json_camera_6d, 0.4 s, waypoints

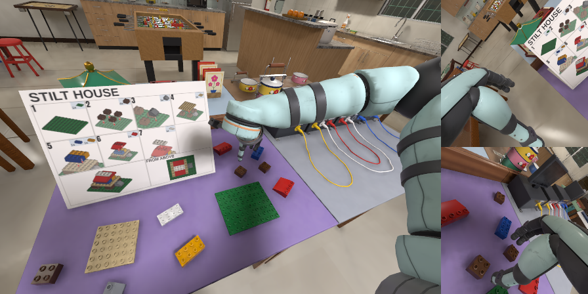R 83 16 508, -9 71 69, 65 -48 59, 57, tips 13 4 104, 18 74 106, 3 75 106. L -412 11 58, -10 71 69, 34 68 -65, 81, tips 13 10 103, 18 -89 104, 3 -90 105. Base. Head -21 29. Camera 1243, 10 -71 -69
{"right": {"position": [0.083, 0.016, 0.508], "rotation": [-0.755, -0.505, 0.418, 0.649, -0.485, 0.586], "gripper": 0.057, "thumb": [0.013, 0.004, 0.104], "index": [0.018, 0.074, 0.106], "middle": [0.003, 0.075, 0.106]}, "left": {"position": [-0.412, 0.011, 0.058], "rotation": [0.934, -0.172, 0.313, 0.343, 0.678, -0.650], "gripper": 0.081, "thumb": [0.013, 0.010, 0.103], "index": [0.018, -0.089, 0.104], "middle": [0.003, -0.090, 0.105]}, "base": [0.000, 0.000, 0.000], "head": [-0.366, 0.505]}

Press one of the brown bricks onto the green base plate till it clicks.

{"right": {"position": [0.078, 0.055, 0.545], "rotation": [-0.749, -0.513, 0.419, 0.655, -0.477, 0.586], "gripper": 0.057, "thumb": [0.013, 0.004, 0.104], "index": [0.018, 0.074, 0.105], "middle": [0.003, 0.074, 0.105]}, "left": {"position": [-0.413, 0.011, 0.058], "rotation": [0.934, -0.173, 0.312, 0.343, 0.678, -0.650], "gripper": 0.081, "thumb": [0.013, 0.010, 0.103], "index": [0.018, -0.089, 0.104], "middle": [0.003, -0.090, 0.105]}, "base": [0.000, 0.001, 0.001], "head": [-0.364, 0.505]}
